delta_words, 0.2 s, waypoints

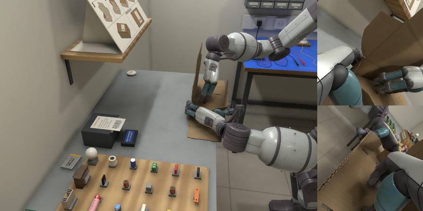R 213 643 1063, -24 97 2, -21 -3 -98, 51, tips 19 21 153, 29 92 154, 6 94 154. L 214 622 938, 27 24 93, 96 -1 -28, 119, tips 20 37 138, 30 -149 140, 6 -144 147. Base. Camera 1467, -1 55 84, 100 1 0

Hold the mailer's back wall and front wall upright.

R left 1 down 14 tipnear 1 close 1t502501500i501501500m500500500 L left 1 down 2 away 1 tipaway 0t500492505i500506504m500499497 B500500500
